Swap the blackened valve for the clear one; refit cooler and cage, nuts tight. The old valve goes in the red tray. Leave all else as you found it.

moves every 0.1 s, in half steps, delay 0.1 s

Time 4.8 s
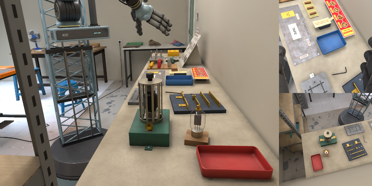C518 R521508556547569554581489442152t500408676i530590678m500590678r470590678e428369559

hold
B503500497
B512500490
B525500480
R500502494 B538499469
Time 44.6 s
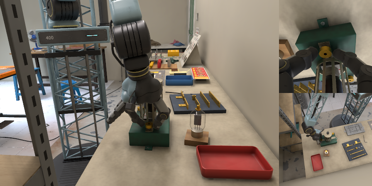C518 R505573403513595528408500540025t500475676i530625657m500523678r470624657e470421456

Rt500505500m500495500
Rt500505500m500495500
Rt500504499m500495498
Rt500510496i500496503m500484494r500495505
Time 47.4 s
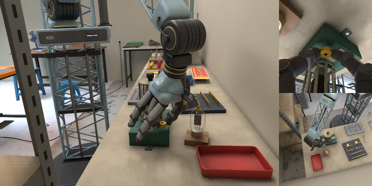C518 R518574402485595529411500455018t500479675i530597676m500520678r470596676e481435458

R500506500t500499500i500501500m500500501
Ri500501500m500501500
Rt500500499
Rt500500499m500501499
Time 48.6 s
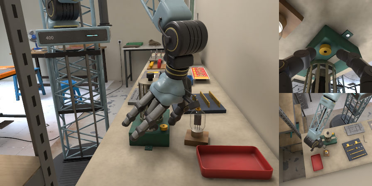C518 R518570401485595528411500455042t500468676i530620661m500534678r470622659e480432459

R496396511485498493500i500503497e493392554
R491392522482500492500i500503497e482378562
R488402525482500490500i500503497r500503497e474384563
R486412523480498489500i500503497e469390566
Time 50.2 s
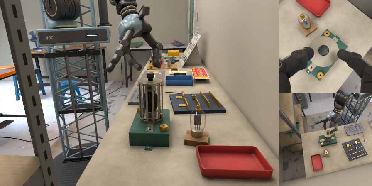C518 R505529428531578446414500450046t500465676i530624657m500534678r470622659e458369506

R486512531472498483500e535522496
R491518520481498488500e537526489
hold
R498504499
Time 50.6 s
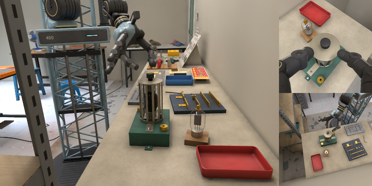C518 R504531433538567436414500448046t500465676i530625657m500534678r470622659e463373505

hold
hold
R512516483t500502500m500498500r500502498
R521530469499500497500t500503499i500499501m500495499
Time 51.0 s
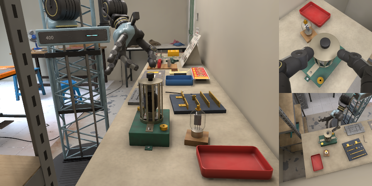C518 R504532432538567436414500449045t500465676i530625657m500534678r470622659e464374504

R525538460t500512497i500495504m500482495r500499501
R521534467t500502500i500500499m500499500r500503497
R511518480t500501500i500501499m500499501r500503497
Rt500497502m500506503r500504496
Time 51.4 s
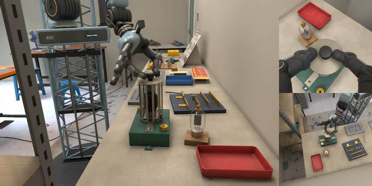C518 R508538425539566436414501449033t500470675i530623658m500527677r470621660e469381497

Ri500502499r500505496
Rt500500501m500500501r500504497
Rt500504500m500496500
Rt500505500m500495500
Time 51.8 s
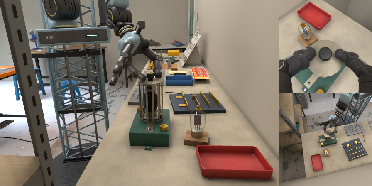C518 R508538425539566436414501449035t500469676i530625657m500528678r470625657e469381497

Rt500505500m500495500
Rt500505500m500495500
Rt500505500m500495500
Rt500505500m500495500
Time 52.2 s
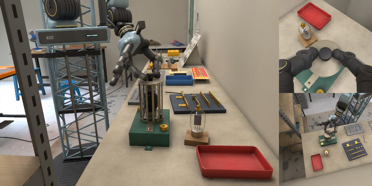C518 R508538425539566436414501449023t500475676i530625657m500522678r470623658e469381497

Rt500501500m500499500
Rt500510496i500498502m500484494r500499500
Rt500520491i500494505m500469485r500496503
Rt500528487i500491508m500459477r500493506
Ri500492507r500493505
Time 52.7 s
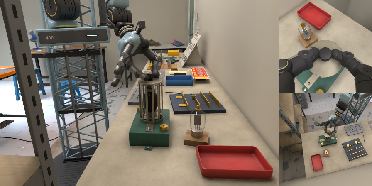C518 R508538425539566436414501449019t500478675i530620661m500520677r470616664e469381497

Ri500492506r500494504
Ri500492506r500495504
Ri500494504r500492505
R500496500
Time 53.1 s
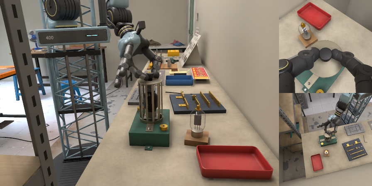C518 R508538425539566436414500449018t500478675i530609670m500520677r470609669e469381497

R500478500
R500458500i500502499r500495502
R497436501
R497420501m500460478r500495502e450446551
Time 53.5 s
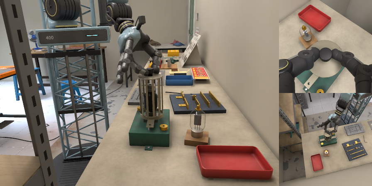C518 R508531425539566436414501448018t500478675i530605672m500520677r470601673e464375501

R499400502r500494503e435436565
R500386500e422432574
R497374497e410434578
R492372491e408442578
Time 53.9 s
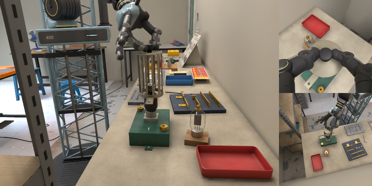C518 R508508425539566436414501448018t500478675i530607671m500520677r470596676e449361516

R474400469e427462550
R449440442e454482513
R433476420e474496481
R430494417e486504466
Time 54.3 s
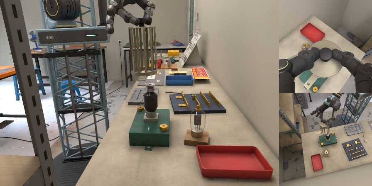C518 R499493415539566436414501448018t500478675i530607671m500520677r470596676e437356521

R428504422e494510458
R433522426e506518447
R438542430e515526433
R445566436
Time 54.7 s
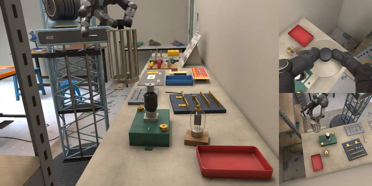C518 R485498399539566436414501448018t500478675i530607671m500520677r470596676e437359509

R452590447
R462610461
R475620473e568576406
R483618482e572584414
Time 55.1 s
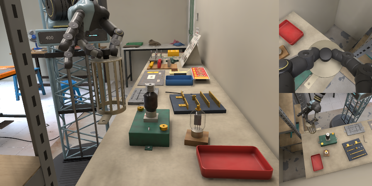C518 R477519390539567436415501448018t500478675i530607671m500520677r470596676e447372489

R485614487e565586420
R487606487e553584427
R488586490e542572442
R493566496
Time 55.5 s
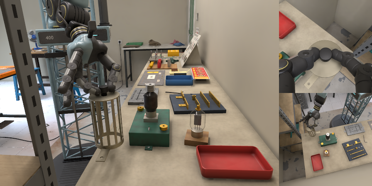C518 R475542387539566436414501448018t500478675i530607671m500520677r470596676e458389474

R497552501
R499544502
R500528500
R500512500t500517493m500472487r500499500
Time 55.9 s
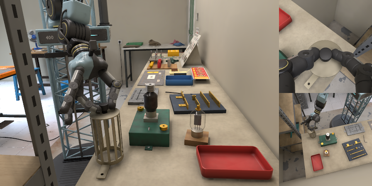C518 R475551386539566436414501448018t500478675i530607671m500520677r470596676e462397468

Rt500504499i500501500m500493498r500499500
Rt500499500m500500501r500501500
Rm500501500r500501500
R497502501i500501500
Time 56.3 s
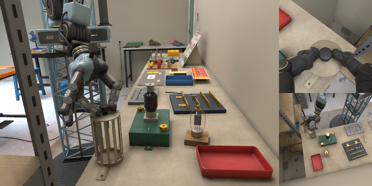C518 R474551387539566436414500448022t500476675i530607671m500522678r470596676e462397468

Rt500500499m500500499
Rt500497499m500503499
Rt500491500i500506496m500508500r500512494
Rt500488501i500511492m500511500r500517490
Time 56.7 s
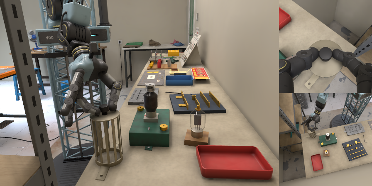C518 R474551387539566436414500448028t500473675i530607671m500525677r470598675e462397468

Rt500493501i500510493m500507501r500521487
Ri500512490r500517487
R499492504t500498500m500502500r500512490
R499472510t500496500m500504500r500505495
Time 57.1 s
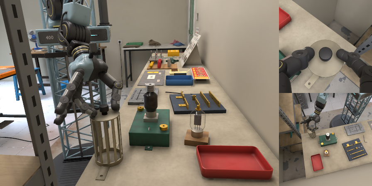C518 R474551387539566436414500448042t500466676i530620661m500532678r470619662e462396468

R506454527503508497500i500505496r500503497e494456544
R534446553510524488500r500503498e507442571
R563452579517540478500m500501500e517442590
R581464593521552469500r500505496e529452593
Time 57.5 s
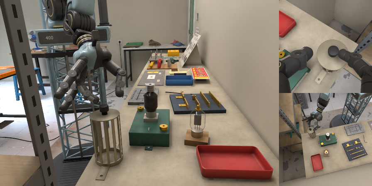C518 R480541397535567435408511462049t500463676i530625657m500535678r470619662e462386481

R584478598520556464500r500505495e538468590
R580488593514550469500r500504496e548482587
R572492582510544474500r500503497e554492587
R560494568507538483500r500505496e550496581
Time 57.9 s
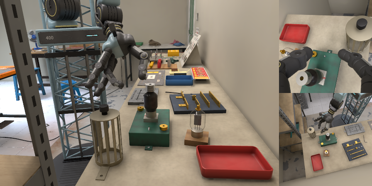C518 R497538416526568432406535500050t500462676i530625657m500536678r470621661e471381499

R547494551504530495500e537496567
R537496541503522503500e530498558
R535496536503520503500r500501499e527500555
R536494537503520503500e531504560
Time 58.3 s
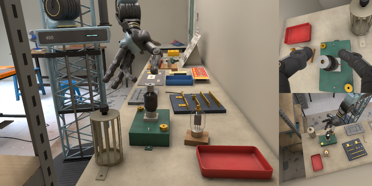C518 R505537425514570430409537518050t500462676i530625657m500535678r470625657e478380512

R528498532504518508500e537510567
R517500518506512514500e542516566
R510504507505506518500e536518551
R508504502505504518500e527518534
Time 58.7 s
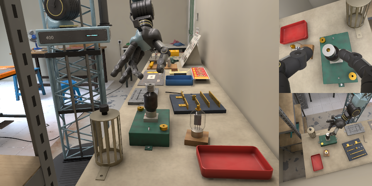C518 R510537430502573432408528527050t500462676i530625657m500536678r470625657e485383524

R508504502507504519500e517512514
R508502502507502519500e504506493
R505506504507502519500e495502471
R505506504507502519500
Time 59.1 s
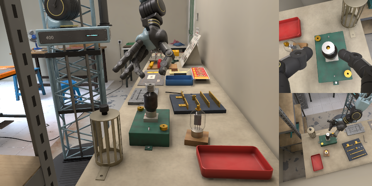C518 R511538431491575435406514530050t500462676i530625657m500535678r470625657e487385523

R505504504507504519500e489502455
R507504504507504519500
R506504502506502514500
hold
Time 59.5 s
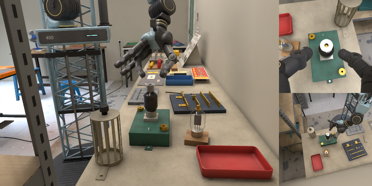C518 R512539432479576439405501532050t500462676i530625657m500535678r470625657e486386516

R497500501
R497500501500500500500
R500500500
hold
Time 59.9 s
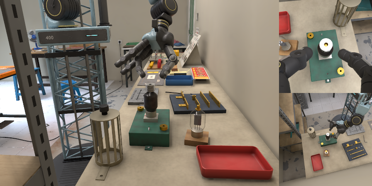C518 R512539432479576439405500532050t500462676i530625657m500535678r470625657e486386515

R498508493t500501500m500498500
R492524480t500505499i500499501m500492498r500497502
R488536471498500499500t500501500i500500499m500499500r500499500
R489538469m500499500r500501499
